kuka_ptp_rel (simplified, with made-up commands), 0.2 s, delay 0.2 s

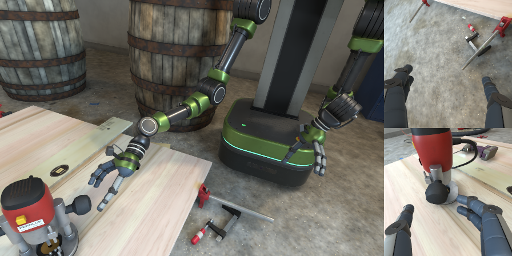R joints 23 26 61 50 -36 55, 761 -489 250, 65 -51 -56, -62 -79 1, 83, tips 0 -75 146, 12 25 147, -12 24 147. L joints -12 -17 134 27 -105 45, 417 101 305, 63 -13 -76, -67 -58 -46, 126, tips 0 75 145, 12 -74 147, -12 -74 147. Torso joints 18. Camera 1089 -92 773, -81 -27 -53, -36 93 8

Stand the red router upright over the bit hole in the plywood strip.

R: PTP_REL {A1 0.54, A2 4.96, A3 -10.26, A4 10.24, A5 2.23, A6 -11.45}
R: GRIP(82.3)
